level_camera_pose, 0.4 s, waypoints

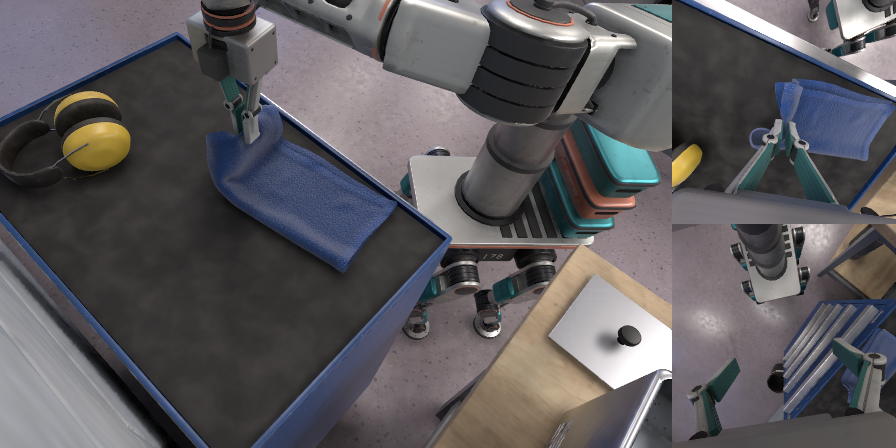R 219 413 776, 0 100 0, 5 0 -100, 144. L -83 550 528, 6 100 -4, 84 -7 -53, 6. Camera 1596, 8 83 55, 100 -10 0
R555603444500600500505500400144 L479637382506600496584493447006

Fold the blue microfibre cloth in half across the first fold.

L495618372505600497584494447000
